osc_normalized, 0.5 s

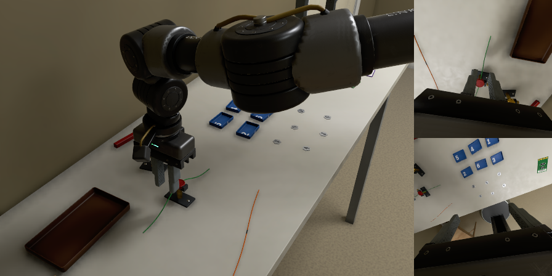R 506 100 316, 0 0 -100, 0 -100 0, 110. L 564 495 73, 0 0 -100, 99 15 0, 25. Camera 61 931 661, 54 -60 -59, -74 -67 0

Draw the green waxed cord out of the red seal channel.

[0.000, 0.000, 0.000, 0.000, 0.000, 0.000, -1.00, -0.001, 0.005, -0.204, 0.000, 0.000, 0.000, 0.55]
